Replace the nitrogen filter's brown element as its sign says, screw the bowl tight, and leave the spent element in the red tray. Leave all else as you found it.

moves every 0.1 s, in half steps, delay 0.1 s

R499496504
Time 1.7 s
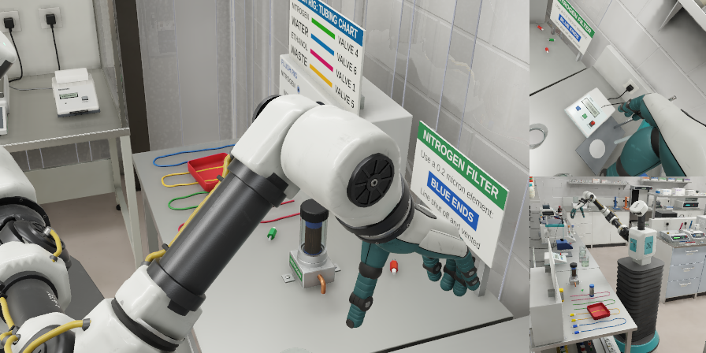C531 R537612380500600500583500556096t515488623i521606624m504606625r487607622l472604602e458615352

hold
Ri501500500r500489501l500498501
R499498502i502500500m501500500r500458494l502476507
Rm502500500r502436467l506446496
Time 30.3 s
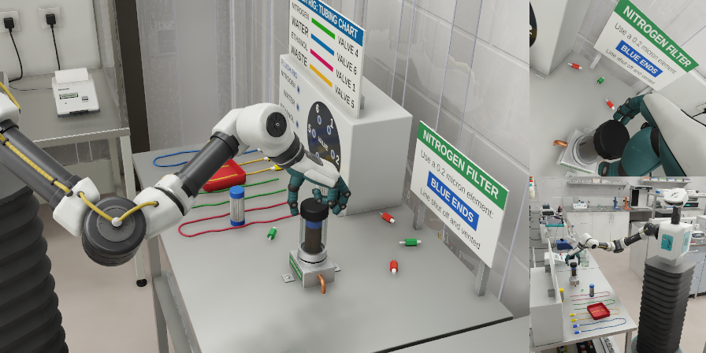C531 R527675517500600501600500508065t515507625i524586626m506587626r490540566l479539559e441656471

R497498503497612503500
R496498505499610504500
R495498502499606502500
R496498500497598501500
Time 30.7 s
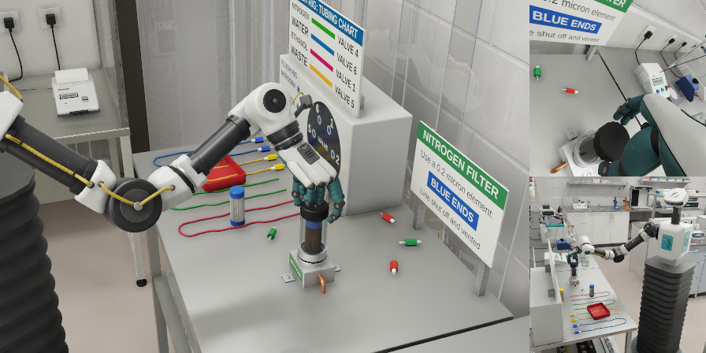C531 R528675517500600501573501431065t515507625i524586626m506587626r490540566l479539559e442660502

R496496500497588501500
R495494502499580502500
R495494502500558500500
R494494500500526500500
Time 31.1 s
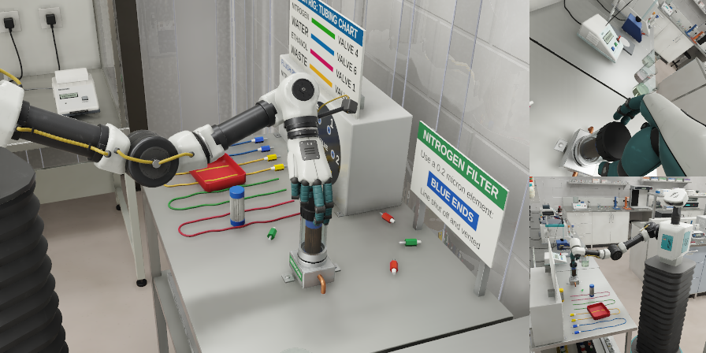C531 R528676518500600500513500401065t515507625i524586626m506587626r490540566l479539559e448645520

R494496498
R496496499
hold
hold
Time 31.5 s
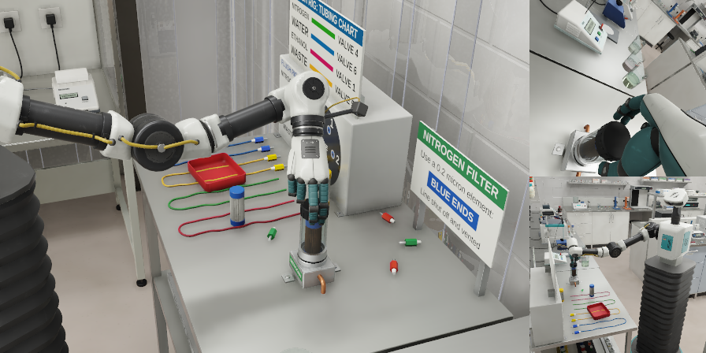C531 R527675518500600500501500400065t515507625i524586626m506587626r490540566l479539559e450641522

Rt500511500i500489500m500488500
hold
R496496499500498500500t500511500i500489500m500489500
Rt500499500i500499500m500498499
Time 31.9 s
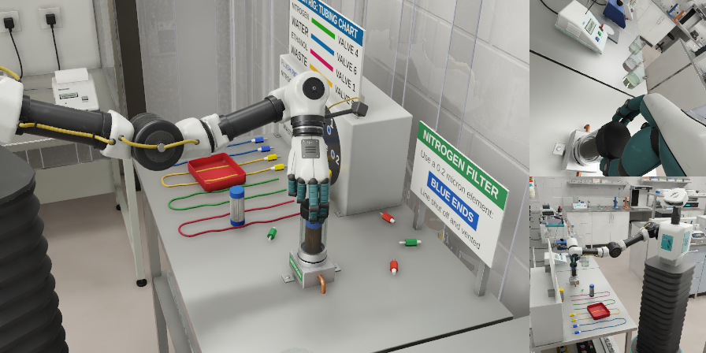C531 R527676518500600500502500400050t515514625i524579626m506579626r490540566l479539559e450641522

Rt501515498i499493499m500492497r500500499l500500499
R496496500500496500500t502531493i499485497m499485495r500500497l501500497
R496496500500480500500t504543486i498479495m499479493
R496496500501462498500r500500497
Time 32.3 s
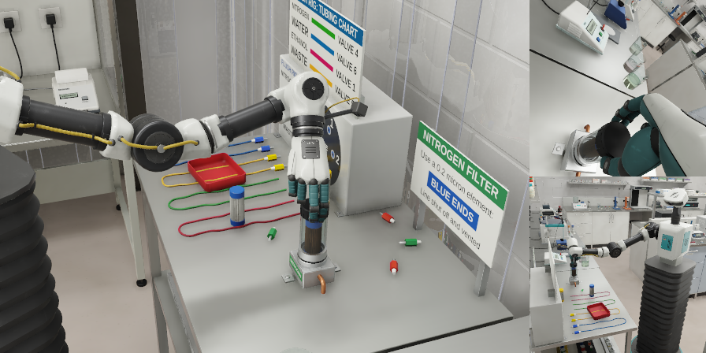C531 R527676518499600500504500400047t516515625i524576626m506577625r490540565l479539558e450642522

R496496499501440498500t503543485i498477494m500477492r500500497l501500498
R496496499500422500500t502541486l500500498
R496496499500410500500t501537489i498479495m500479494r500500497l500500498
R498496499500398500500t501531491i498483496m500483495r500500497l500500498
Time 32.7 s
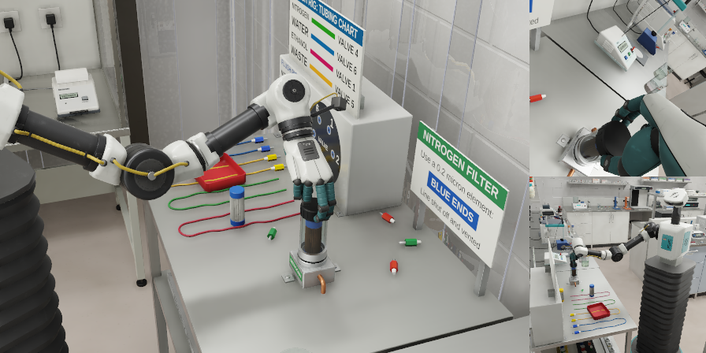C531 R527676518500600500545500411046t516516625i524576626m506577625r490540561l479539555e445654512

R499496497500392500500t500526494i498486497m500486496l500501498
R497496497501390498500t499521496i499489498m500488497r500501497l500501498
R496496499501390498500t499519497i499491499m500490498l500501498
R496496499500390500500t498518497m500491498
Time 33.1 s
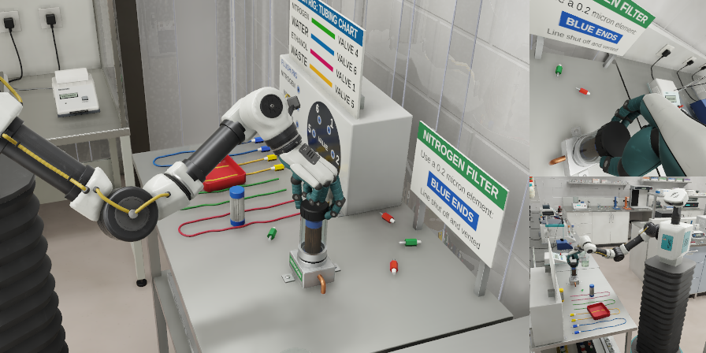C531 R527676518500600500595500469047t517514624i524576625m506576625r490540558l479540553e441661487

R496496499502394501500t498522496i498489498m500489497r499501499l500501499
R496496499502406501500t499530493i498485497m500485496
R497496497502412501500t500534491i498482496m500482495r499501499
R497496497502416501500t500536490i498481496m500481494r500502499l500501500
